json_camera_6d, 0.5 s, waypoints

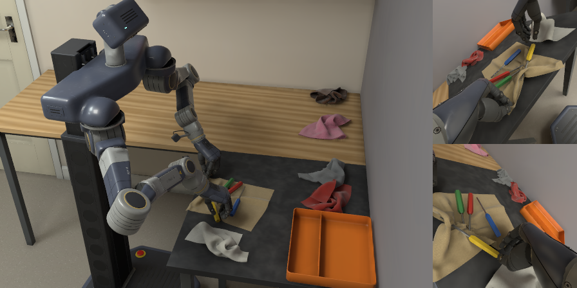R 4 227 1656, 1 83 56, 98 -13 18, 11, tips 15 34 125, 21 60 127, 4 59 125, -13 60 122, -29 61 110. L -33 117 1869, -3 88 48, -84 -28 47, 0, tips 16 -45 124, 24 -50 126, 4 -46 125, -13 -47 122, -27 -49 109. Base. Camera 1129, -1 -84 -54
{"right": {"position": [0.004, 0.227, 1.656], "rotation": [-0.216, -0.549, 0.807, 0.976, -0.127, 0.176], "gripper": 0.011, "thumb": [0.015, 0.034, 0.125], "index": [0.021, 0.060, 0.127], "middle": [0.004, 0.059, 0.125], "ring": [-0.013, 0.060, 0.122], "little": [-0.029, 0.061, 0.110]}, "left": {"position": [-0.033, 0.117, 1.869], "rotation": [-0.546, 0.385, -0.744, -0.837, -0.285, 0.467], "gripper": 0.000, "thumb": [0.016, -0.045, 0.124], "index": [0.024, -0.050, 0.126], "middle": [0.004, -0.046, 0.125], "ring": [-0.013, -0.047, 0.122], "little": [-0.027, -0.049, 0.109]}, "base": [0.000, 0.000, 0.000]}

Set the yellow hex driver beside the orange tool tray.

{"right": {"position": [0.002, 0.225, 1.670], "rotation": [-0.217, -0.550, 0.807, 0.976, -0.127, 0.176], "gripper": 0.028, "thumb": [0.015, 0.025, 0.124], "index": [0.021, 0.069, 0.126], "middle": [0.004, 0.068, 0.125], "ring": [-0.013, 0.070, 0.122], "little": [-0.028, 0.071, 0.109]}, "left": {"position": [-0.033, 0.116, 1.869], "rotation": [-0.546, 0.385, -0.744, -0.837, -0.284, 0.467], "gripper": 0.000, "thumb": [0.017, -0.064, 0.115], "index": [0.020, -0.036, 0.120], "middle": [0.005, -0.042, 0.122], "ring": [-0.013, -0.047, 0.122], "little": [-0.027, -0.049, 0.109]}, "base": [0.000, 0.000, 0.000]}
